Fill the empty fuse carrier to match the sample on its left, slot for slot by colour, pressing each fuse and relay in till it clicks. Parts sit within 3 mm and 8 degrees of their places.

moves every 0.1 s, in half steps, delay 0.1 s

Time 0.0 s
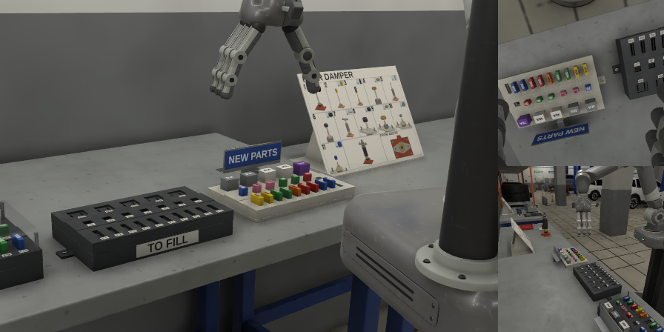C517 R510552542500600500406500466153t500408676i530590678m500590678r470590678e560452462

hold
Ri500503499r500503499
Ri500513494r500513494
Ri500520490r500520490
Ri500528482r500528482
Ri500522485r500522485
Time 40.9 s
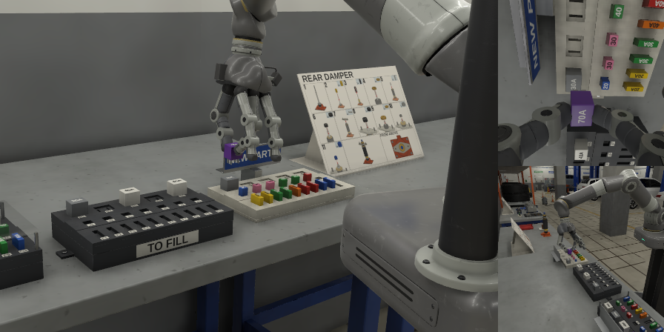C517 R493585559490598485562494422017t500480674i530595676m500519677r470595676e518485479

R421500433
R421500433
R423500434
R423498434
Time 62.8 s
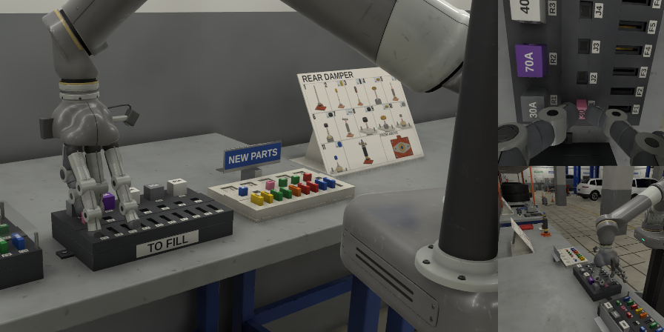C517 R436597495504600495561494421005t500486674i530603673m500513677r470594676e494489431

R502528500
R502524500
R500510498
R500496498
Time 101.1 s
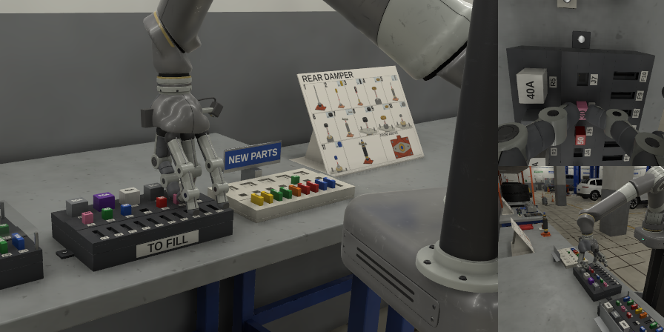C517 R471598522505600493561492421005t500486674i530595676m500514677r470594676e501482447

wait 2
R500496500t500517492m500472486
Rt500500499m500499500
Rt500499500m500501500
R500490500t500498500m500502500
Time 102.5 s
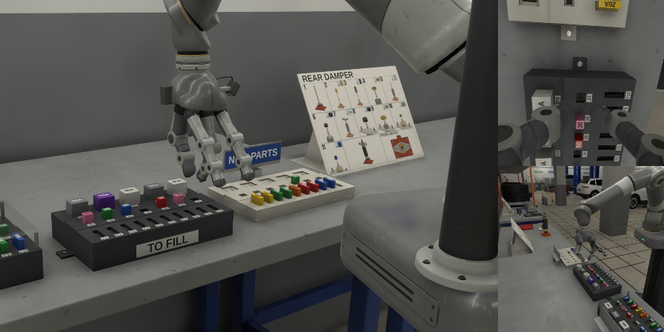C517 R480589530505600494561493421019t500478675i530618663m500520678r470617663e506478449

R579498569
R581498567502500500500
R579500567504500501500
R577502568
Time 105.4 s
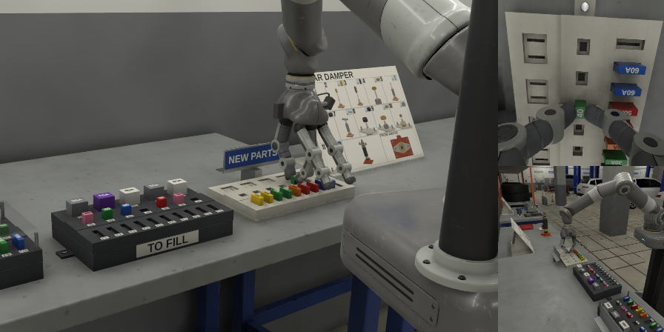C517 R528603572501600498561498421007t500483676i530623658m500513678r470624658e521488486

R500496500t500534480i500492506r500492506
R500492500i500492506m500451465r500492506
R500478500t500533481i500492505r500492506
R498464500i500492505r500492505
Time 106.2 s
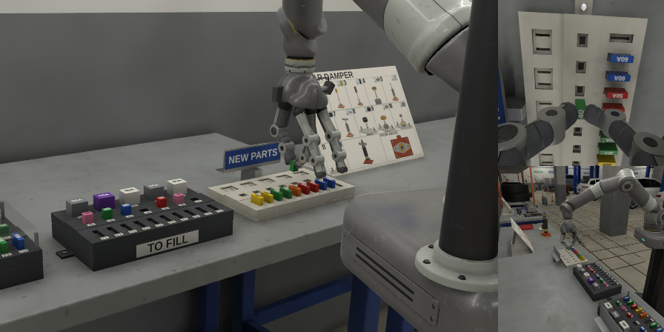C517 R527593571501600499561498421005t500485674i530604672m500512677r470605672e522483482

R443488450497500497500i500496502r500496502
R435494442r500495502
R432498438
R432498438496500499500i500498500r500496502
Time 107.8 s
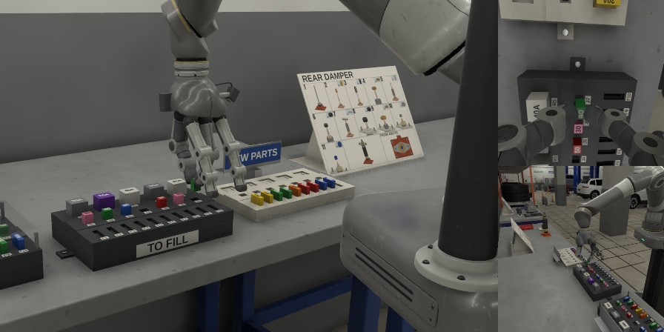C517 R478592527506600493560491421005t500485674i530595676m500512677r470595676e505479449

hold
R500502500
hold
hold
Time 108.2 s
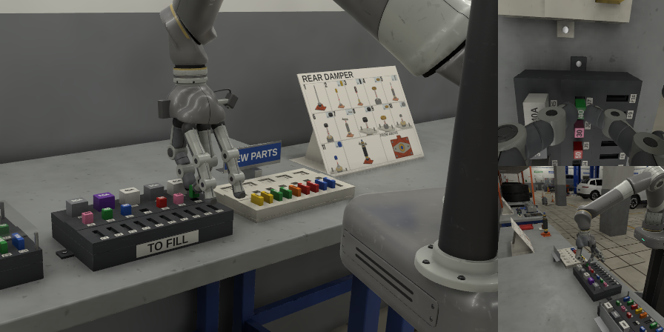C517 R478595527506600493561491421005t500485674i530595676m500512677r470595676e504480450

R500504500
R502506500
R502508500
R500506500
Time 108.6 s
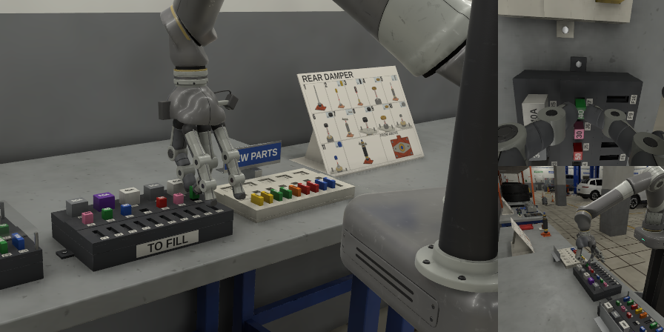C517 R478595527506600493561491421005t500485674i530595676m500512677r470595676e504481450

R500506500
R500504500
hold
hold
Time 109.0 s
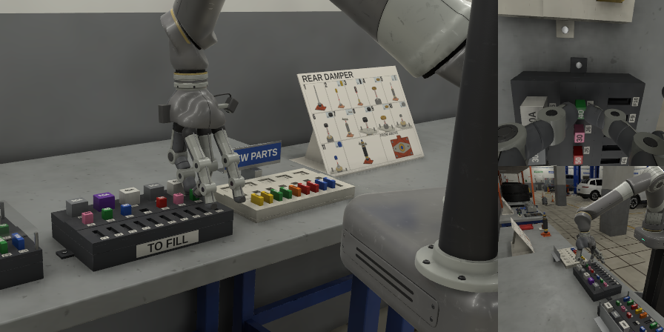C517 R478597527505600493561491421005t500485674i530595676m500512677r470595676e503481450

R500514500
R500526500
R502522500
hold
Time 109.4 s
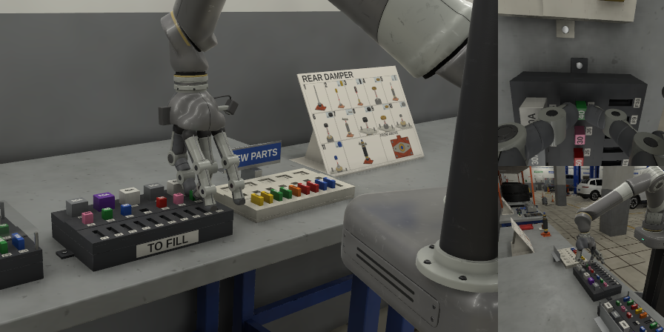C517 R478598527505600494561492421004t500486674i530595676m500513677r470595676e503482450

R500506500
R500496498
R502494500
hold
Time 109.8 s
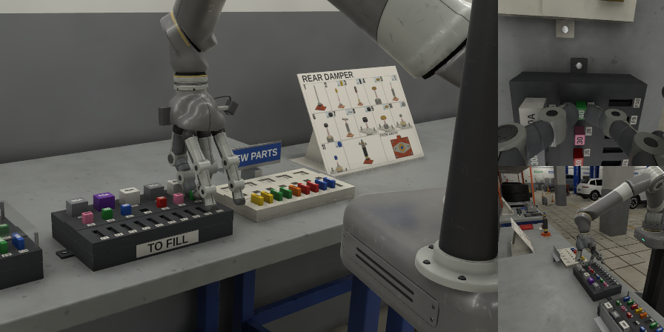C517 R478598527505600493561491421005t500485674i530595676m500513677r470595676e503482450

hold
R500496500t500517492m500472486
Rt500500499m500499500
R500494500t500498500m500501500
R500490500t500498500m500502500
R500480500t500497500m500503499
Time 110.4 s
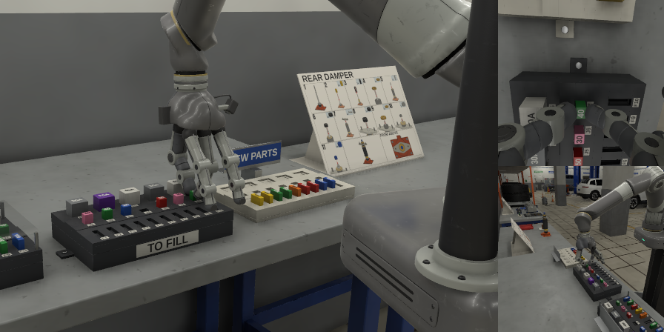C517 R478597527505600493561491421008t500483675i530595676m500514678r470595676e503481450

R502470500t500497500
R509470504i500511494m500505500r500511494
R522476511t500498501i500517491r500519490
R538482523502500502500t500498501i500517490r500520488
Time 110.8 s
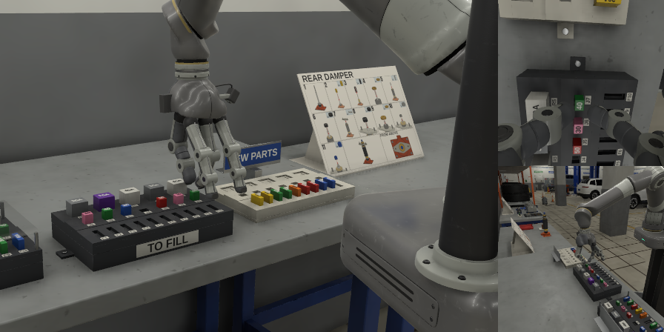C517 R479592528505600494561492421014t500480675i530597676m500518678r470596676e505479449

R554488533t500498501i500516489r500516489
R572494543502500502500t500498501i500512491r500507495
R581498549i500511491r500507495
R587500550502500500500r500506495
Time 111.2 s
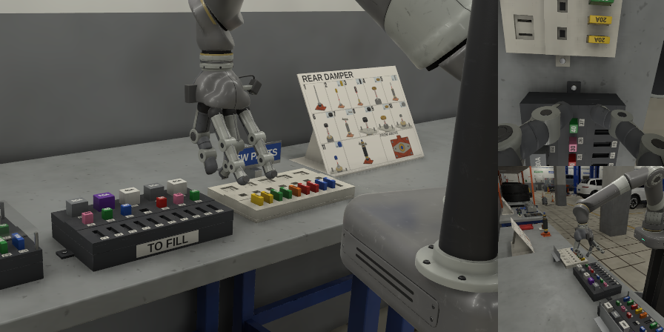C517 R490589535504600495561494421019t500479675i530618663m500520678r470615666e510475453

R585500550504500501500i500503497r500505495
R585498550503500503500i500505496r500505496
R587498550
R585500550502500500500i500504497r500508493
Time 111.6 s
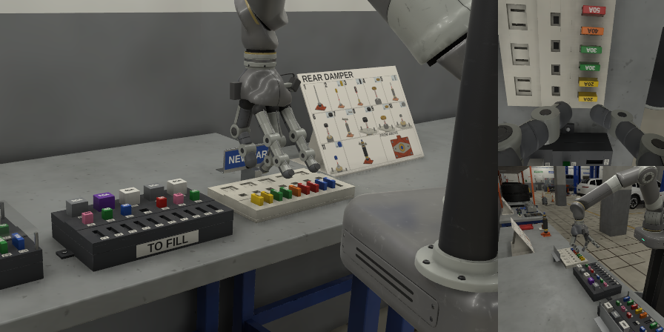C517 R510589546502600497561496421020t500478676i530622660m500520678r470618662e516473462

R578502546504500501500i500501499r500505496
R564506537
R551512530502500500500
R531522519502500500500
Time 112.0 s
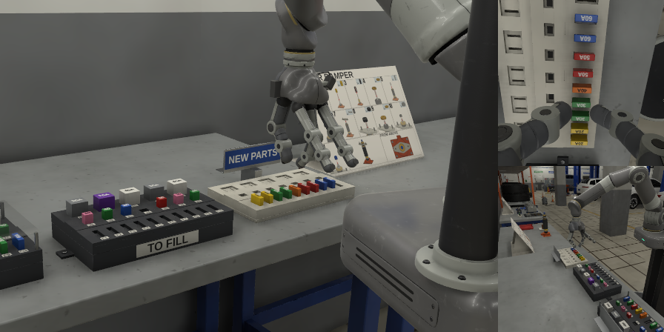C517 R527589556501600498561498421020t500478676i530624658m500520678r470624657e522474470

R516530510i500502498
R507526504502500500500
R502518500
R500510498
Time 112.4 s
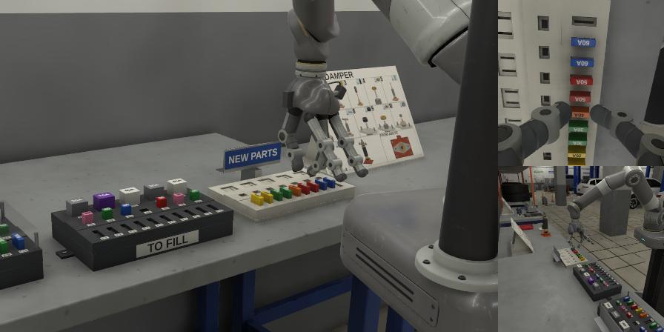C517 R532595559501600499561499421020t500478676i530623659m500520678r470625657e523476475

hold
hold
hold
R500506500t500492500m500508500
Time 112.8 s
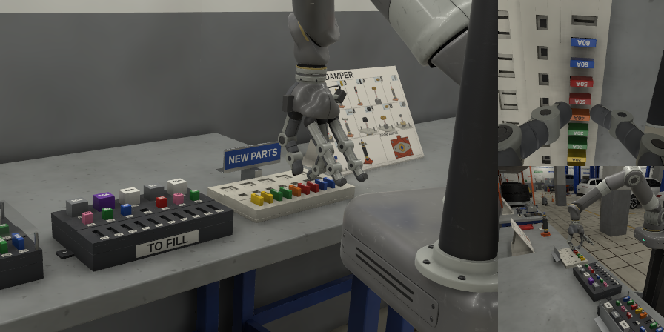C517 R532596559501600499561499421020t500478676i530623659m500520678r470625657e522477475

R500514502
R500520502
R502522500t500496500
R502520498
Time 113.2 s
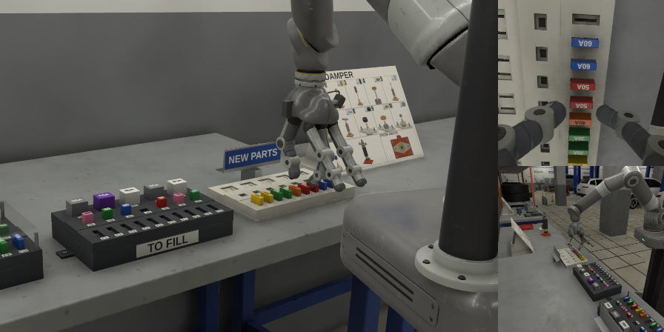C517 R531600559501600499561499421034t500471676i530623659m500528678r470625657e522478476

R500518500
R498514500
R500510500
hold
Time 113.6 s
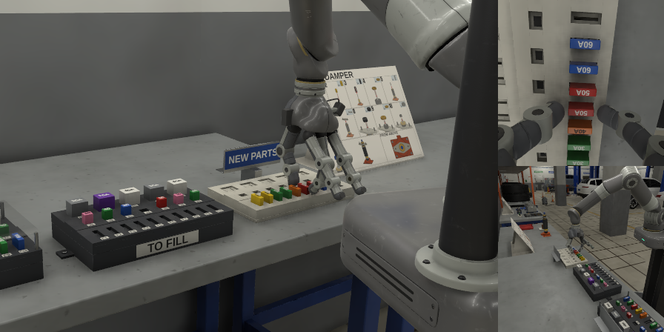C517 R532603559501600499561499421036t500469676i530623659m500528678r470625657e521480477

hold
Rt500505500i500502498m500496500
Rm500495500
Rt500505500m500495500
Rt500505500m500495500
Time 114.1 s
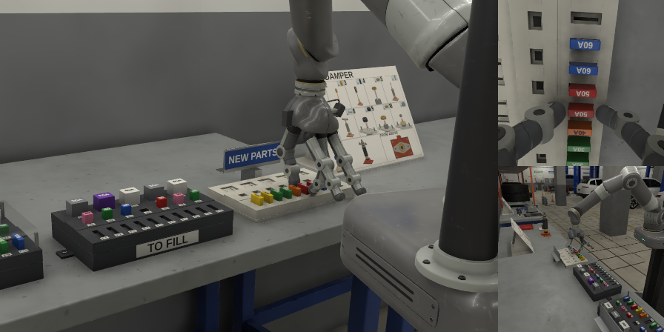C517 R532603559500600499561499421033t500471676i530622659m500527678r470625657e521480478

Rt500505500m500495500
Rt500513495i500501499m500480492r500497502
Rt500526488i500498502m500461480r500494505
Rt500536481i500494505m500448467r500493506
Rt500534482i500492506r500492506
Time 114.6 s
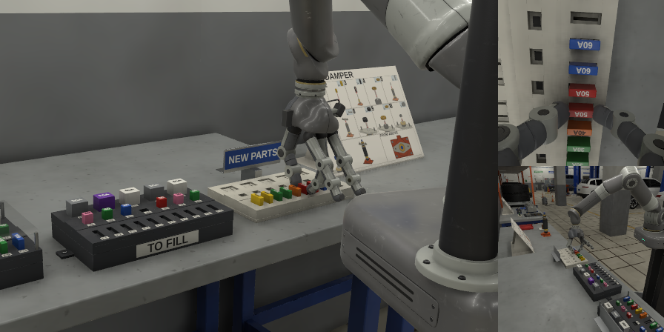C517 R532604559501600499561499421023t500476676i530621661m500522678r470622659e521480478

R500496500t500534482i500491506m500448467r500492506
R500492500t500534483i500494504r500492506
R500478500i500498501r500492505
R498464498i500502499r500492505
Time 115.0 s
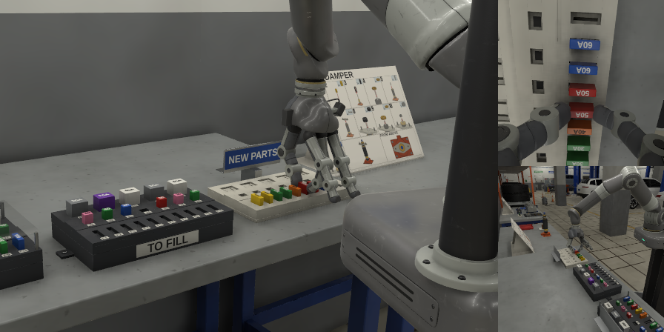C517 R532603559501600499561499421022t500478675i530607671m500522678r470613666e521480477

R492448492i500503498r500492505
R481442483r500492505
R464450469r500492504
R448466456
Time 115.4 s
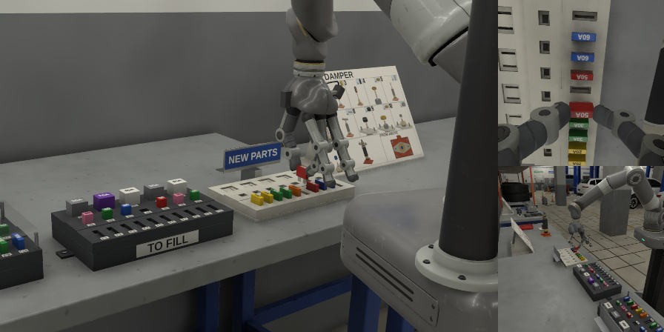C517 R529592557500600500561499421022t500478675i530605672m500522678r470603672e522474472

R433482444
R422492436r500496501
R417498430498500498500
R417498430
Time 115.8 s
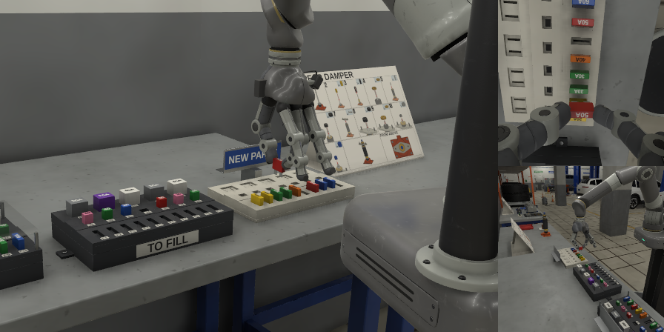C517 R517587547500600500561499421022t500478675i530605672m500522678r470597675e519469459

R417500430498500500500
R419500431
R419500431
R417500430498500500500
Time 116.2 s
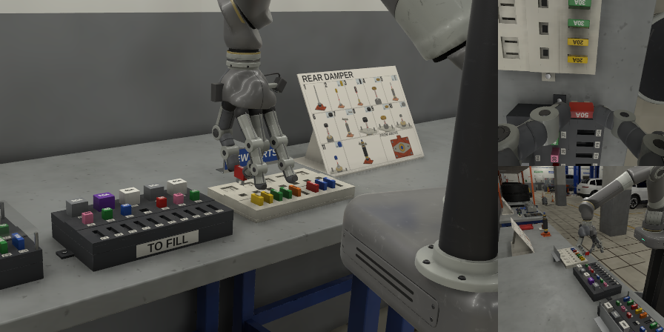C517 R496587530501600499561498421022t500478675i530605672m500522678r470594676e515468447

R419500431
R419500431
R417500430
R417500430498500500500
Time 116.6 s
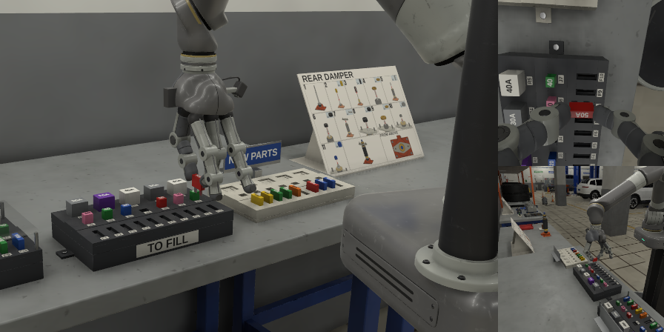C517 R478587514502600499561498421022t500478675i530605672m500522678r470594676e511469436

R419500431
R419500431
R421500431
R426502436
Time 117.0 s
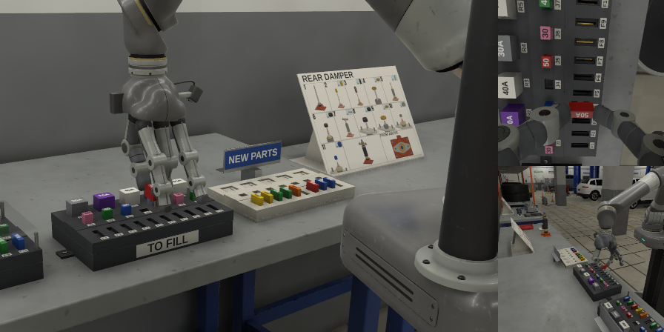C517 R462587500502600498561497421022t500478675i530605672m500522678r470594676e506473426

R438504447
R453510461
R471516475498500502500
R484520488
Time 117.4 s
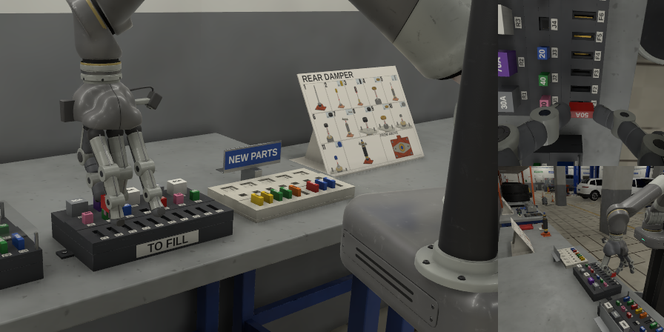C517 R445588486503600498561497421022t500478675i530605672m500522678r470594676e502477420

R495520497
R500518498
R502512500
hold
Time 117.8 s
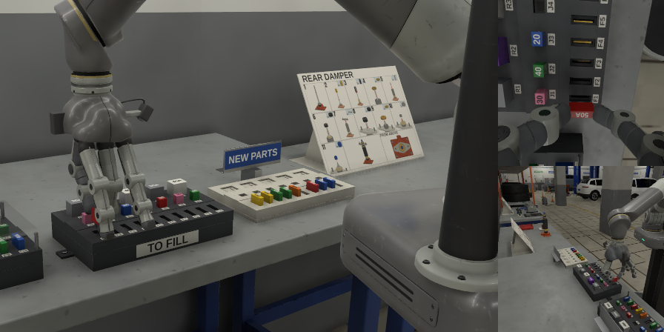C517 R443593484502600497561496421022t500478675i530605672m500522678r470594676e500480420

Rt500533484m500447466
hold
hold
R500502500
R500506500
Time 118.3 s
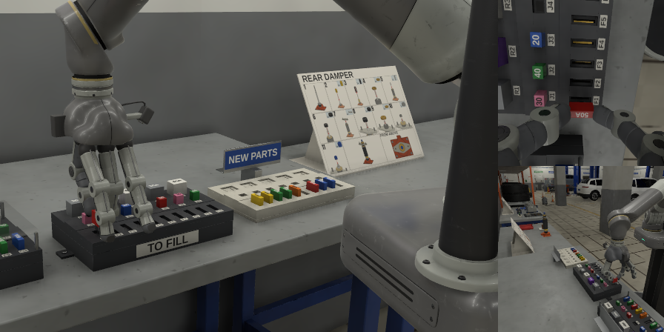C517 R443593485502600497561496421022t500477675i530605672m500522678r470594676e500480420

R500510500
R500512500
R502510500
R502508500
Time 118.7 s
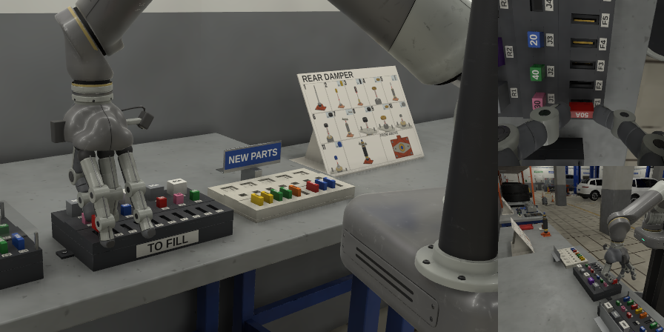C517 R443596485502600497561496421022t500477675i530605672m500522678r470594676e499481421

R500504500
hold
R500502500
hold
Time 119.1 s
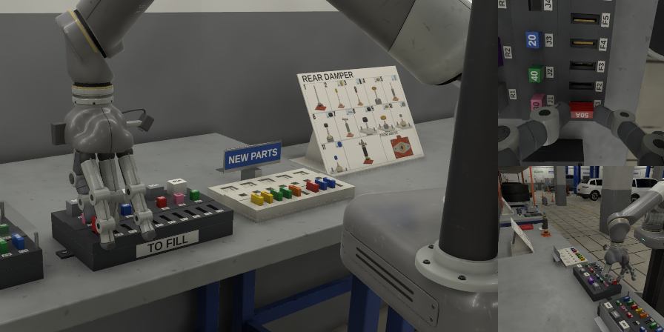C517 R443596485502600497561496421022t500477675i530605672m500522678r470594676e499481421

R500504500
R500516500
R500526500
R500524500
R500516500
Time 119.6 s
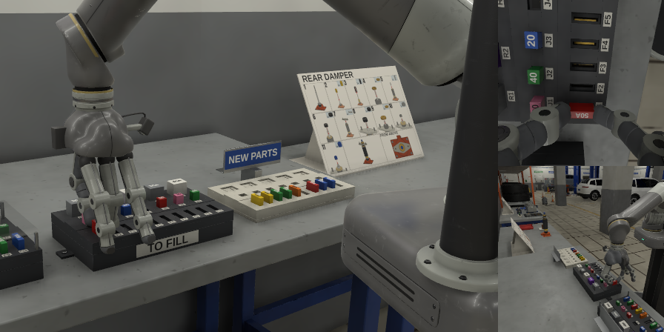C517 R443598485502600497561497421022t500477675i530605672m500522677r470594676e498482421

R502504498t500534483m500448468
R502496498
R500494500
hold
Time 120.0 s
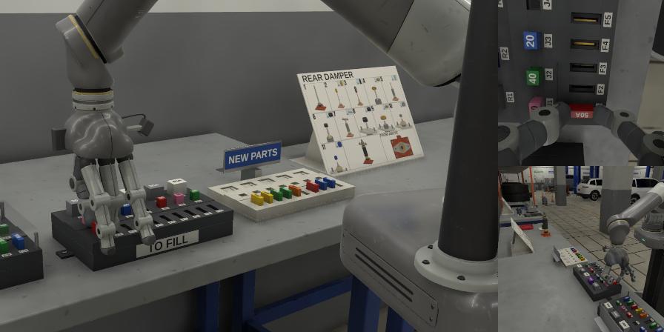C517 R443598485502600497561496421022t500477675i530605672m500522678r470594676e499482421

hold
Rt500518493i500502499m500471488
R500496500t500499500i500501500m500499500
R500494500t500498500m500501500
R502490500t500498500m500502500
